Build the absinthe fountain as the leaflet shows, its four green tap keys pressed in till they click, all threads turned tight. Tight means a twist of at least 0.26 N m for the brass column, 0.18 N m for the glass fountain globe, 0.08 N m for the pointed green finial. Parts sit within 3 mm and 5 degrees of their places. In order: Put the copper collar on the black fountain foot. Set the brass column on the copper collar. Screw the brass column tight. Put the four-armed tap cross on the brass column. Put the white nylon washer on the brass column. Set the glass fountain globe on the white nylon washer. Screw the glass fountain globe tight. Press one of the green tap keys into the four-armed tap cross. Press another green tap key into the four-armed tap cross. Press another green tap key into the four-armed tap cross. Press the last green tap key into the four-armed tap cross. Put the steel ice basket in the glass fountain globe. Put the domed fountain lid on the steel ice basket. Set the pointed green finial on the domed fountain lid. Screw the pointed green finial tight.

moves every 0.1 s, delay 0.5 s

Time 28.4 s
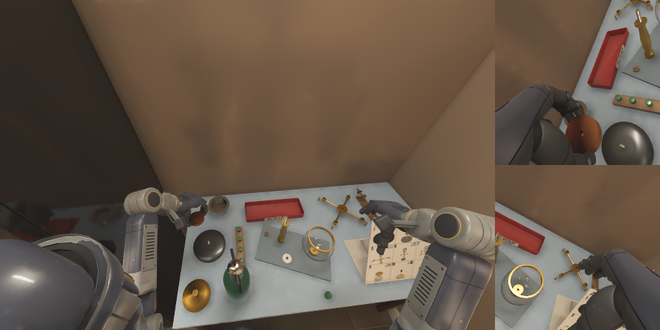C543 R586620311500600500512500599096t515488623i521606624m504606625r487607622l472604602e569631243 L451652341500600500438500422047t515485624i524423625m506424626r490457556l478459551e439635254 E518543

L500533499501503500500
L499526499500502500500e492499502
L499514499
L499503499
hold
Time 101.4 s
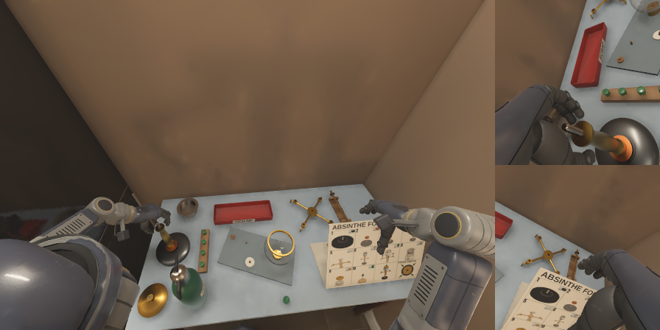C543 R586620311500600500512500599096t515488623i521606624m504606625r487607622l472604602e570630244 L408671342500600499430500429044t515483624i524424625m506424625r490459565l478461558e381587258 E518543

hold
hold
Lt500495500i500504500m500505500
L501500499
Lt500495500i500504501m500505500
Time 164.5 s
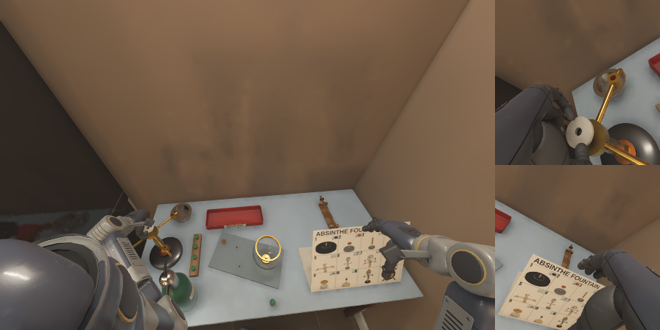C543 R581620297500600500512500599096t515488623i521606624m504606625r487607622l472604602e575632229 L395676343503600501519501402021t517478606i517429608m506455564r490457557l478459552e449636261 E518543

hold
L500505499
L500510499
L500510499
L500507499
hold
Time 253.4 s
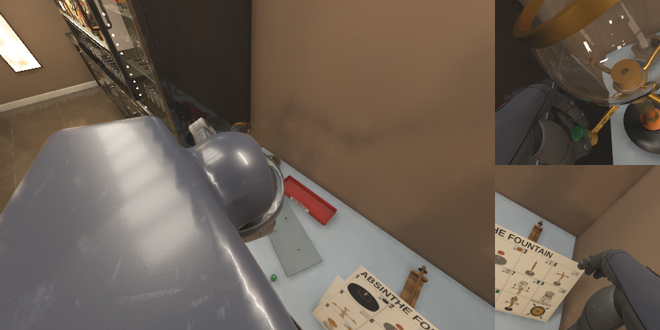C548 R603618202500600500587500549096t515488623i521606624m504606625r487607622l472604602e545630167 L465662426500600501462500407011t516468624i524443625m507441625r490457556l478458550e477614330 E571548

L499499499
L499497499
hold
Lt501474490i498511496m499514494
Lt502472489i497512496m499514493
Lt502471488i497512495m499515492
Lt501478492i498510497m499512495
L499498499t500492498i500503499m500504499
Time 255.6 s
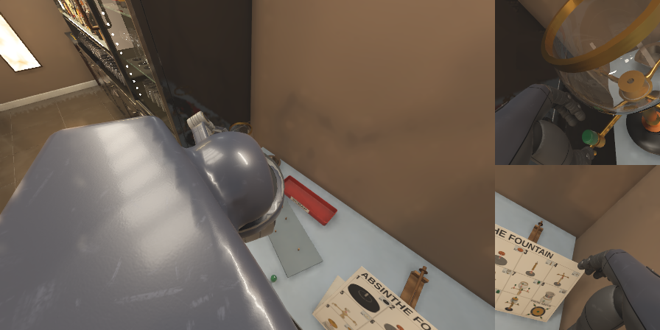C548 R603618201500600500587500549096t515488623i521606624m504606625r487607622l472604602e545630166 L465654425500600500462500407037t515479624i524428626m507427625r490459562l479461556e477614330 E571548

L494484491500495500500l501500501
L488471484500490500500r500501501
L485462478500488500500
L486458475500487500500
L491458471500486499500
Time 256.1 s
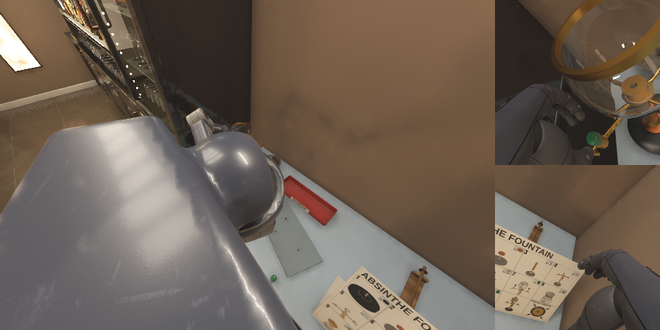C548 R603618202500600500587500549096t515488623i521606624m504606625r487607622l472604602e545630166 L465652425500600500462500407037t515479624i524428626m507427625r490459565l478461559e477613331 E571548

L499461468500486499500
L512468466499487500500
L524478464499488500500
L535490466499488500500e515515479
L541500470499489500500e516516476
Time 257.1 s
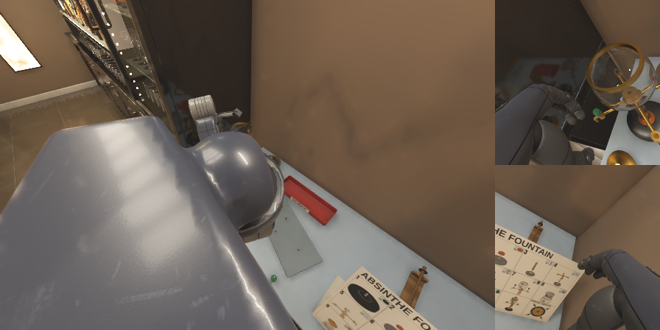C548 R603618202500600500587500549096t515488623i521606624m504606625r487607622l472604602e545630166 L470622397500600501506501400040t515481624i524426626m507425625r490460566l479461559e482623319 E571548

L541523483500494500500
L538528486499495500500
L535533490499495500500
L530539495500496500500
L524543500500497499500
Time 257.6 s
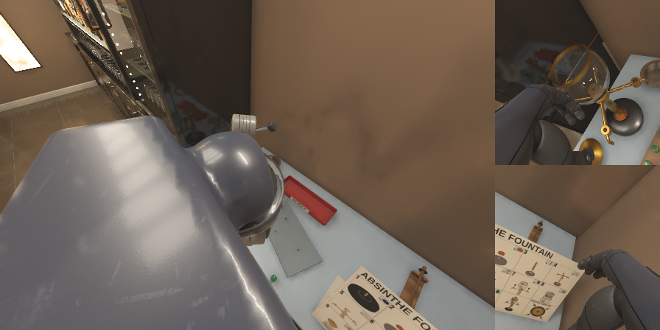C548 R603618202500600500587500549096t515488623i521606624m504606625r487607622l472604602e545630166 L495630385500600501524501403040t515481624i524426626m507425625r490460566l479461559e491631304 E571548

L517546504500498499500
L510548508500498500500
L504548512
L500547515
L497547517
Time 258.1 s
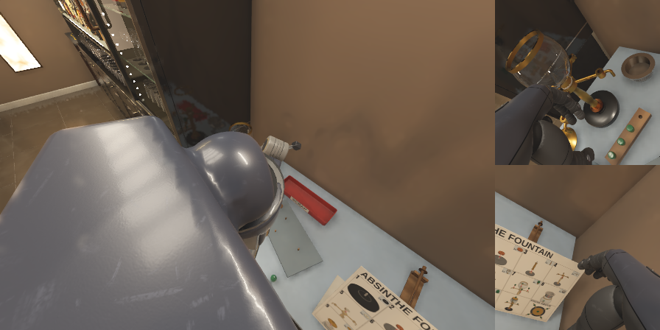C548 R603618202500600500587500549096t515488623i521606624m504606625r487607622l472604602e544630166 L515649380499600500533500405040t515481624i524426626m507425625r490460566l479461559e493633292 E571548

L494546518
L493544517
L494541516501501499500e499497515
L495535513
L495527511
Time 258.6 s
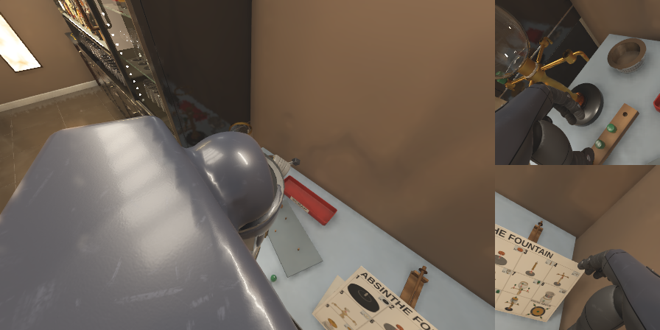C548 R603618202500600500587500549096t515488623i521606624m504606625r487607622l472604602e544630166 L519676386499600499535500406040t515481624i524426626m507425625r490460566l479461559e493634290 E571548

L497515506
hold
L499499500
hold
L499501500t500496500i500505500m500504500
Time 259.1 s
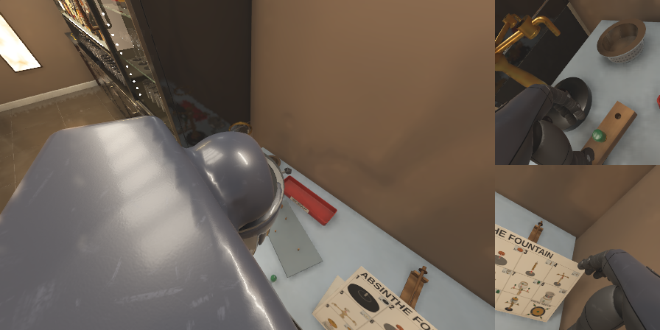C548 R603618202500600500587500549096t515488623i521606624m504606625r487607622l472604602e544630166 L517699394500600499534499406040t515481624i524426626m507425625r490460566l479461559e494632297 E571548

L500511500t500495500i500506500m500505500
L500521500i500506500m500505500
L500523500t500496500i500506500m500505500
L499520500t500497500i500506500m500505500
L499514499t500497500i500506500m500505500
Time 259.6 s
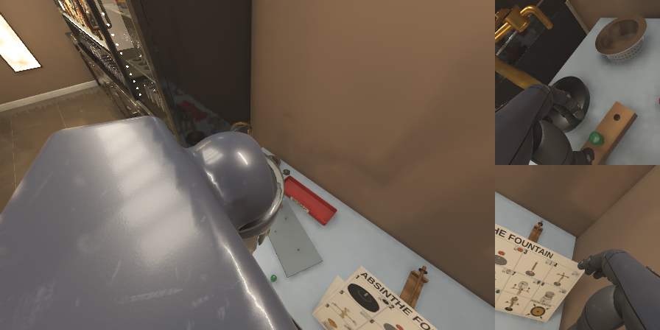C548 R603618202500600500587500549096t515488623i521606624m504606625r487607622l472604602e544630166 L516702396500600500534500406040t515481624i524426626m507425625r490460566l479461559e495632300 E571548

L500508499t500497500i500506500m500505500
L500503499t500496500i500506500m500505500
Lt500496500i500506500m500505500
Lt500496500i500507500m500505500
Lt500499500i499503499m500501500
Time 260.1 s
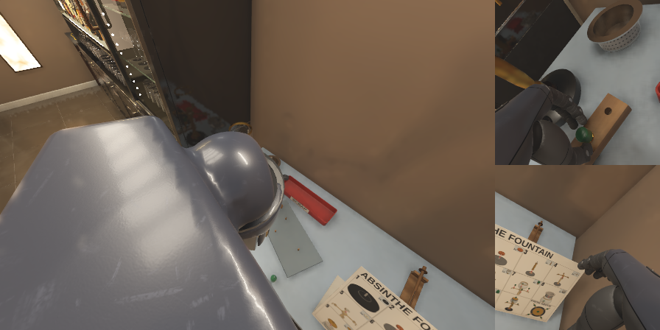C548 R603618202500600500587500549096t515488623i521606624m504606625r487607622l472604602e544630166 L516713396500600500534500406024t515474624i524436626m507434625r490460566l479461559e496631303 E571548

Lt501489497i498506497m499505497r500500499l500500499
Lt502478492i497510495m499509495r500500497l500500497
Lt503471489i497514494m499512494
Lt503473489r500500497l501500497
Li497515494m499513494r500500497
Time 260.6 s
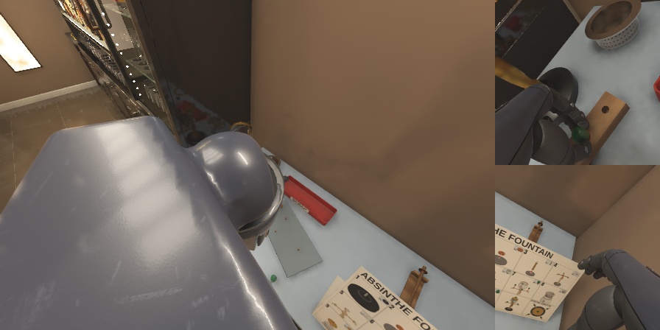C548 R603618202500600500587500549096t515488623i521606624m504606625r487607622l472604602e544630166 L516714396500600500534500406015t515471625i525443627m507440626r490460566l479461559e496630305 E571548

Lr500500497l501499498
L499497500r500500497l500500498
L499490500
L500483499500501500500t502474490r500499497l500500498
L505478496500506500500
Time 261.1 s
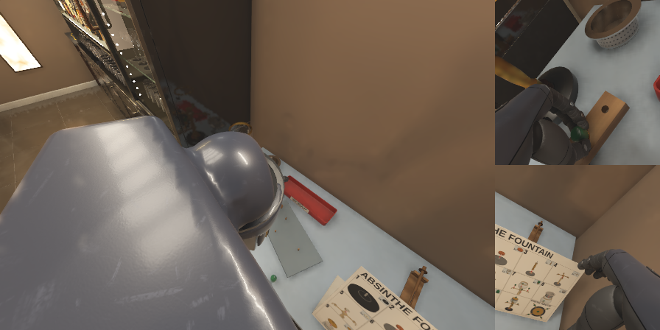C548 R603618202500600500587500549096t515488623i521606624m504606625r487607622l472604602e544630166 L516714396500600500534500406011t515468624i524444625m506441625r490460562l479461556e496630304 E571548

L511475494500510500500
L517474491500514500500r499499499l500499499
L521475488500517500500
L523476487500518500500
L525476487500518500500r500499499l500499499
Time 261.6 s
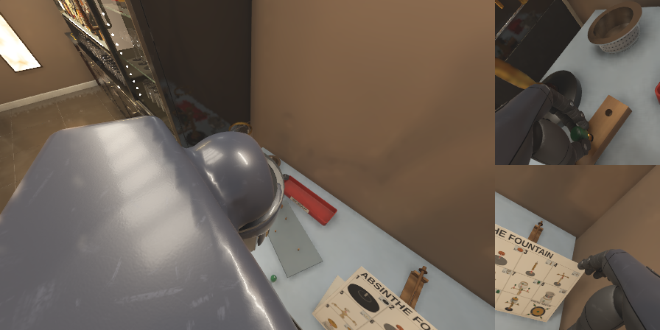C548 R603618201500600500587500549096t515488623i521606624m504606625r487607622l472604602e544630166 L517709395500600500532500405011t515468624i524443626m505441625r491460558l479460553e496631302 E571548

L525476487500518500500
L525477486500518499500
L525477487500518499500
L525478486500518500500
L525478486500518500500
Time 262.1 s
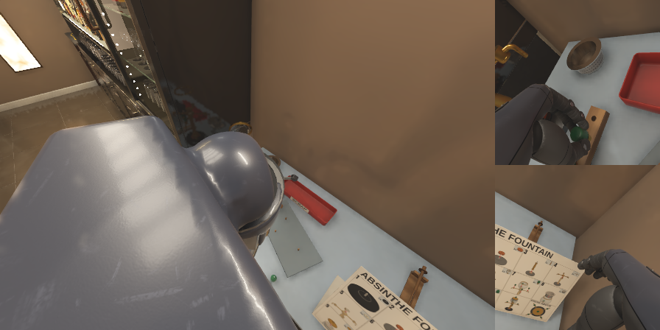C548 R603618202500600500587500549096t515488623i521606624m504606625r487607622l472604602e544630166 L528695390500600500503500400011t515468624i524444626m505441625r490459557l478459552e493633294 E571548

L526478487500518500500
L525477487500518500500
L524477486499518500500
L524477484499518499500
L524477484500518499500
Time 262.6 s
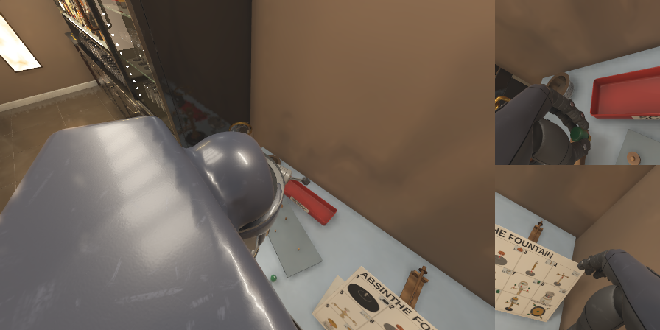C548 R603618202500600500587500549096t515488623i521606624m504606625r487607622l472604602e544630166 L542683382500600501469500405011t515468624i524444626m505441625r490458556l478458551e493634291 E571548

L522477483500518500500e499498512
L522477482500518500500
L520476482500517500500
L520477480499518500500
L520477479499518499500
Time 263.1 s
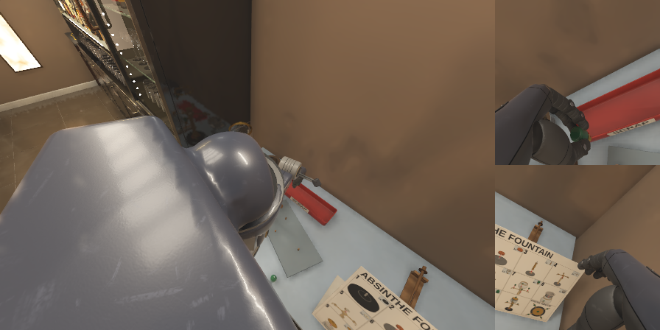C548 R603618202500600500587500549096t515488623i521606624m504606625r487607622l472604602e544630166 L557671374500600500438500422011t515468624i524444626m505441625r490458556l478458551e493633293 E571548

L519476478500518499500
L517476478500518500500
L516477477500518500500
L515477476499518500500
L515477475499518500500
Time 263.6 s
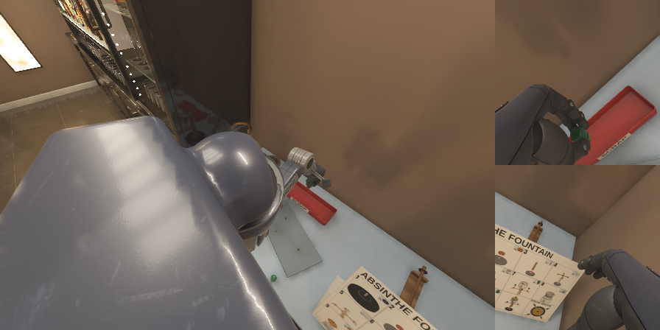C548 R603618202500600500587500549096t515488623i521606624m504606625r487607622l472604602e544630166 L569658364500600500415500448011t515468624i523444626m505441625r490458556l478458551e494632300 E571548

L514477475500517500500
L513477474500517500500
L512477473500518500500
L511477473499518499500t502474490r500499500
L510477473499518499500
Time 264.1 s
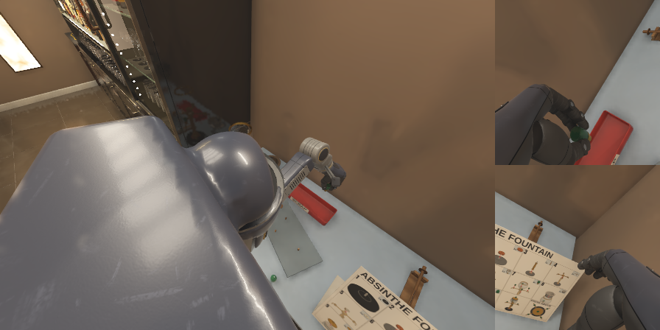C548 R603618202500600500587500549096t515488623i521606624m504606625r487607622l472604602e544630166 L578645351500600500402500481011t515468624i523444626m505441625r490458556l478458551e497629307 E571548

L510477473500518500500
L511477473500518500500e515487518
L511478473499518500500e516486517
L510478472499518500500e519485514
L510478472500517500500
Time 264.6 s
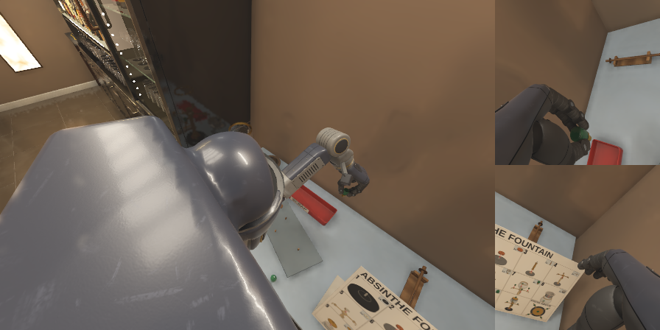C548 R603618202500600500587500549096t515488623i521606624m504606625r487607622l472604602e544630166 L585634338500600500401500512011t515468624i523444626m505441625r490458556l478458551e503625315 E571548

L510477472500517500500
L510477472500518500500
L510478473500518500500
L510480475499516500500
L505487485499510499500
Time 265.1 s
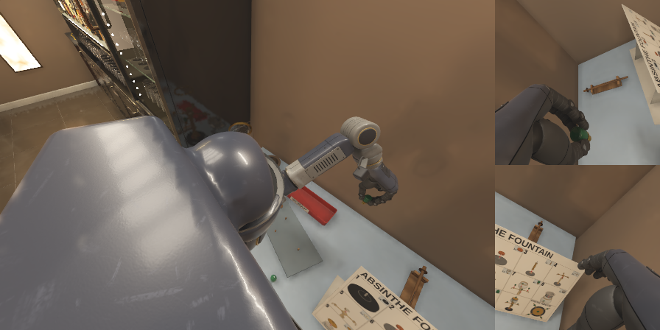C548 R603618202500600500587500549096t515488623i521606624m504606625r487607622l472604602e544630166 L592620321500600500412500548011t514468624i523444625m505440625r490457556l478458551e512618324 E571548

L500495495
L498499499500500500500
hold
L499500500
B498507507
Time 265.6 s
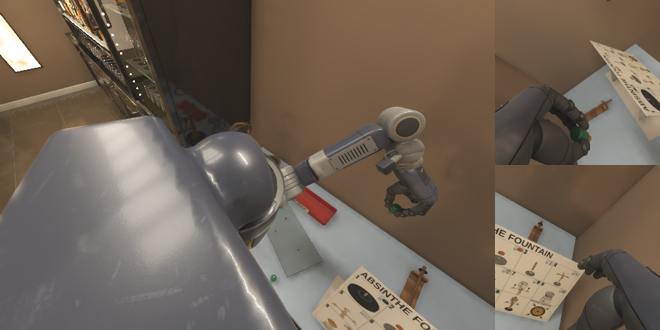C548 R603618202500600500587500549096t515488623i521606624m504606625r487607622l472604602e544630166 L598609307500600500432500574011t514468624i523444625m505440625r490457556l478458551e525609328 E571548

B495520520
B491534534
B488544545
B485551552
B484553554
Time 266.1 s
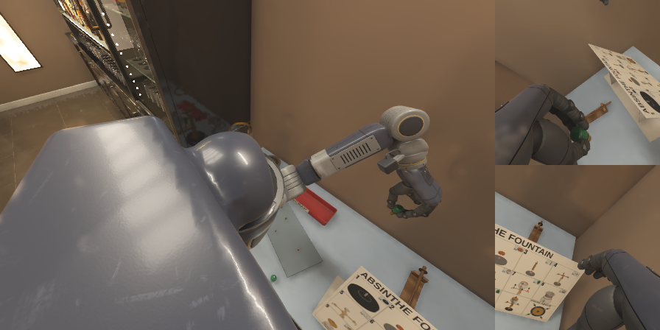C548 R603618202500600500587500549096t515488623i521606624m504606625r487607622l472604602e544630166 L598608307500600500433500574011t514468624i523444625m505440625r490457556l478458551e526608328 E571548

B485552553
B486546548
B489537539
B493525526
B497512513
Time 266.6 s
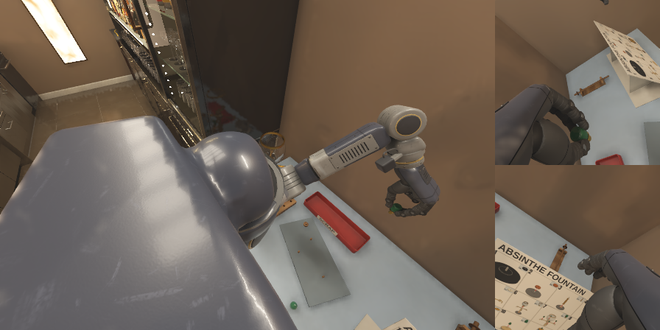C548 R602618202500600500587500549096t515488623i521606624m504606625r487607622l472604602e544630162 L597608307500600500433500574011t514468624i523444625m505440625r490457556l478458551e529608324 E571548

B500507507
B501514514
B501527526
B501540538
B502549546
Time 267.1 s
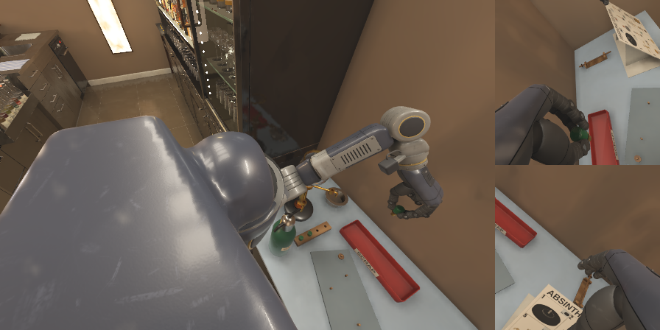C549 R604617200500600499587500549096t515488623i521606624m504606625r487607622l472604602e546630163 L598608306500600499433501574011t514468624i523444625m505440625r490457556l478458551e528608325 E571548

B502554551
B501555551
B501551548
B501543542
B500533533
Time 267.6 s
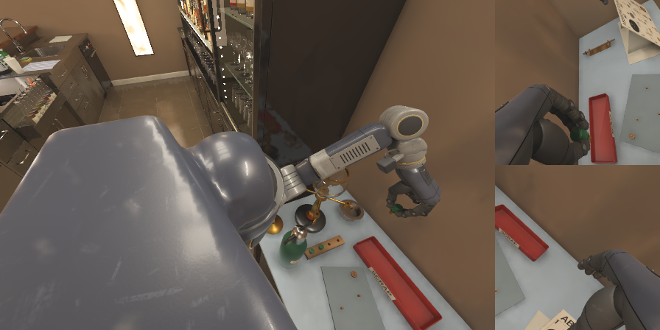C548 R602618203500600501587500549096t515488623i521606624m504606625r487607622l472604602e542630166 L597608309500600501433499574011t514468624i523444625m505440625r490457556l478458551e527608328 E571548

B500522522
B501510510
Li497516493
hold
hold
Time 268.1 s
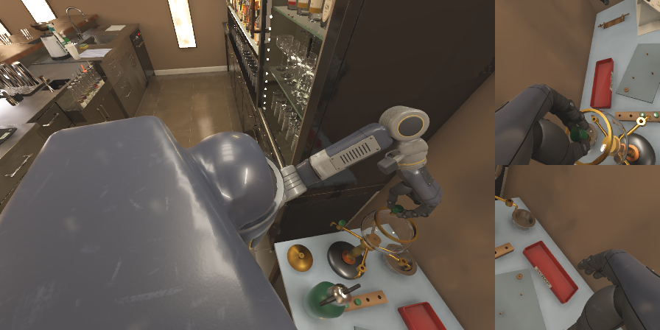C549 R603617201500600499587500549096t515488623i521606624m504606625r487607622l472604602e544630162 L598608306500600499433500574011t514468624i523444625m505440625r490457556l478458551e528608323 E571548

hold
hold
hold
hold
Lt504474490i496513494m500514493
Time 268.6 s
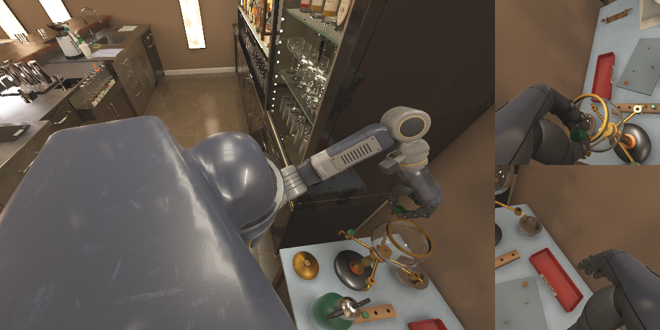C548 R603618201500600500587500549096t515488623i521606624m504606625r487607622l472604602e544630167 L598608306500600500433500574010t514468624i524446625m505440625r490457556l478458551e526608328 E571548

hold
E498500
E485503
E459508
E426515
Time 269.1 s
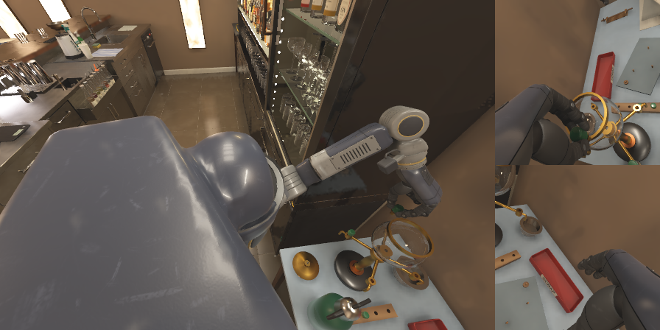C548 R603618201500600500587500549096t515488623i521606624m504606625r487607622l472604602e544630166 L598608307500600500433500574010t514468624i524446625m505440625r490457556l478458551e526608327 E571548

E395521
E373526
E363528
E366527
E383524
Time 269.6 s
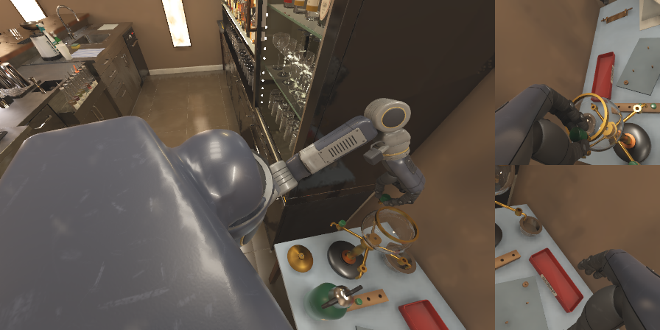C549 R605617213500600500582500558096t515488623i521606624m504606625r487607622l472604602e550629172 L589608317500600500426500567010t514468624i523445625m505440625r490457556l478458551e516607330 E566549

E411518
E447511
hold
hold
hold
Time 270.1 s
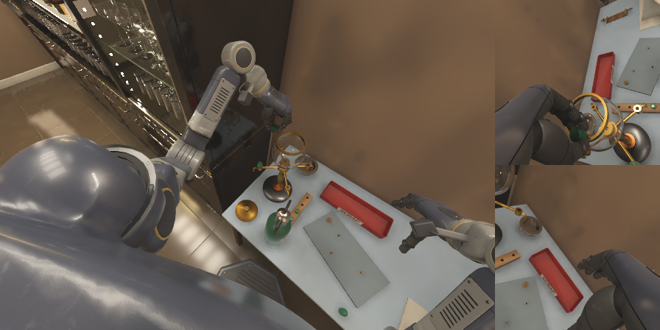C558 R591614287500600500526500597096t515488623i521606624m504606625r487607622l472604602e574627220 L512605357500600500400500504010t514468624i523445625m505440625r490457556l478458551e447604321 E526557

hold
hold
hold
L506501507500496500500
L513503517500492500500
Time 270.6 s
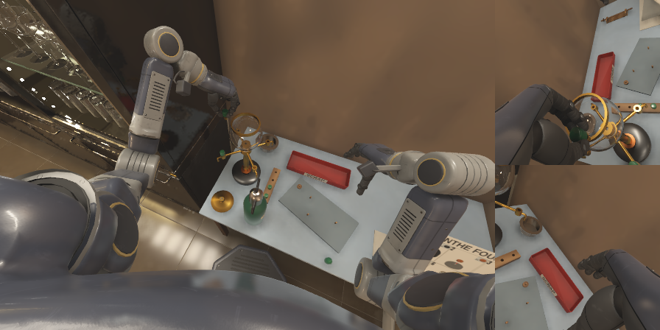C560 R574613309500600500502500600096t515488623i521606624m504606625r487607622l472604602e574626240 L481604358500600500402500480010t514468624i523445625m505440625r490457556l478458551e426604307 E512560

L516505528500489500500
L516506539501488500500
L515507544501490500500
L514509545501492500500
L512515544501494500500
L510522540
L505532529501501500500
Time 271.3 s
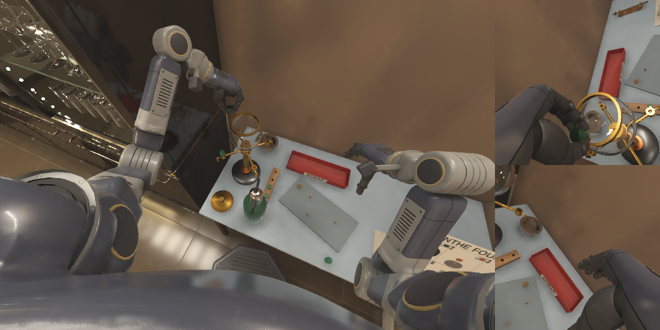C560 R574613309500600500502500600096t515488623i521606624m504606625r487607622l472604602e574626241 L485606366500600499405500469010t514468624i523445625m505440625r490457556l478458551e429602310 E512560

L499541517501505500500m501515492
L493545502501508500500
L489545491501510499500
L488541488501510499500m499514493
L491535490501510500500
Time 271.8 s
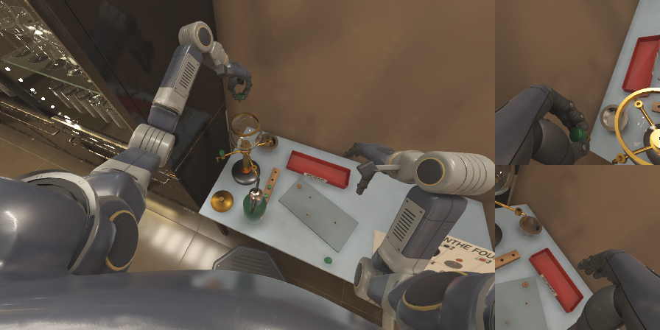C560 R574613309500600500502500600096t515488623i521606624m504606625r487607622l472604602e574626240 L493614390500600499410499457010t513468624i523445625m505440625r490457556l478458551e438593318 E512560

L494529493501508500500e500502499
L497524495500505500500e501500500
L498514497500503500500
hold
hold
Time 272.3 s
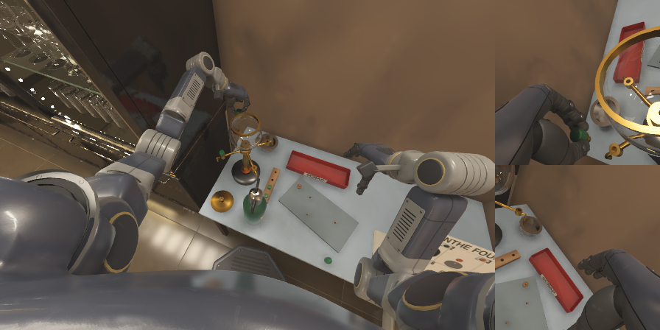C560 R574613309500600500502500600096t515488623i521606624m504606625r487607622l472604602e574626240 L490637392500600500404500471011t513469624i523445625m507440625r490457556l478458551e440597315 E512560

hold
Lt505473490i498513495m499515493
hold
hold
L499499499
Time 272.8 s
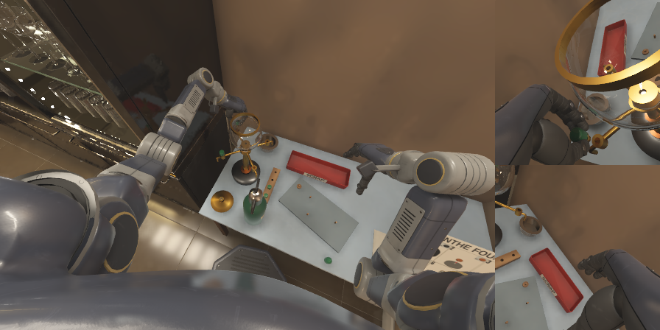C561 R574614309500600500502500600096t515488623i521606624m504606625r487607622l472604602e574626240 L488648390500600500402500481011t513468624i523445625m506440625r490457556l478458551e440599314 E512560

Li496514493m500515492
L499499498
hold
Lt505474489i497513494
L500503498
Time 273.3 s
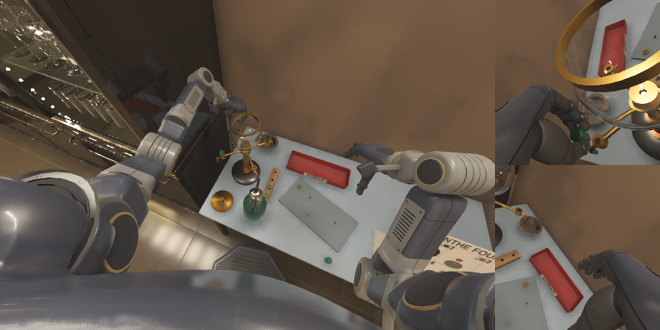C560 R574614309500600500502500600096t515488623i521606624m504606625r487607622l472604602e574626240 L488648390500600500402500481010t514468624i524445625m505440625r490457556l478458551e440599314 E512560

L500511496499500499500
L500513495499500498500
hold
hold
hold
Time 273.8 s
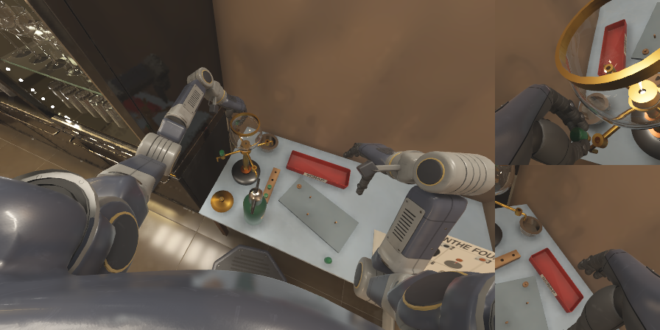C560 R574614309500600500502500600096t515488623i521606624m504606625r487607622l472604602e574626240 L488648390500600500402500480011t514468624i523445625m506440625r490457556l478458551e440599314 E512560

L500502498
L500504498
L500504498
L500503499
L500503499
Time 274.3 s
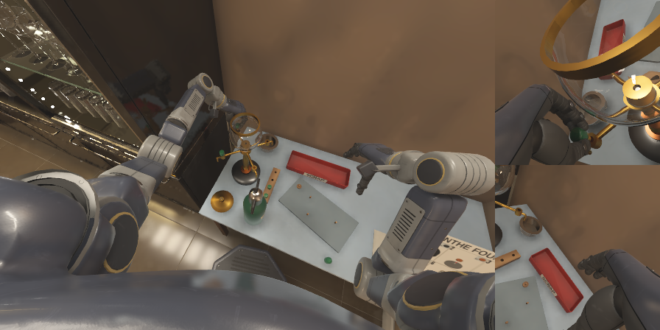C560 R574614309500600500502500600096t515488623i521606624m504606625r487607622l472604602e574626240 L488652389502600499402502481011t515468624i523445625m506441625r490457556l478458551e440600313 E512560

L500502499
hold
hold
hold
L499503498t503473489i498513495m499514493
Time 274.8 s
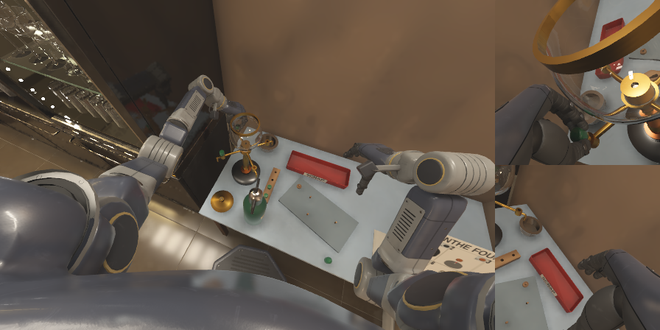C560 R574614309500600500502500600096t515488623i521606624m504606625r487607622l472604602e574626240 L488654389502600499402502480011t515468624i523445625m506441625r490457556l478458551e441600313 E512560

L499507498
L500507498
L500505498
L500505498
L500507498
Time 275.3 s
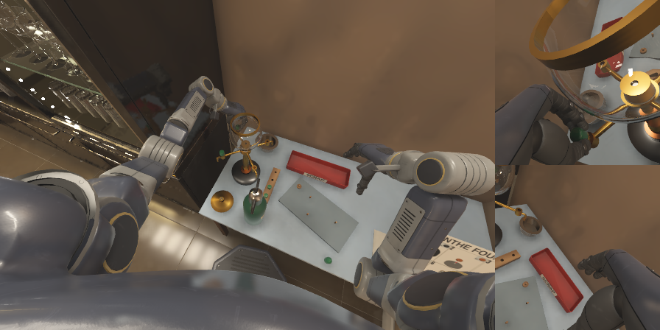C560 R574614309500600500502500600096t515488623i521606624m504606625r487607622l472604602e574626240 L488655389502600499402502480011t515468624i523445625m506441625r490457556l478458551e441600313 E512560

hold
hold
L499503498t502474490
L499501498
L500499498
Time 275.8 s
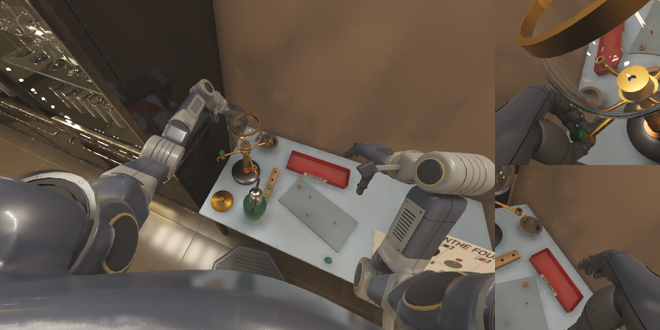C560 R574614309500600500502500600096t515488623i521606624m504606625r487607622l472604602e574626241 L488658389502600500402502480010t515468624i523445625m505441625r490457556l478458551e442600314 E512560

L500497497
hold
L500497498
hold
hold
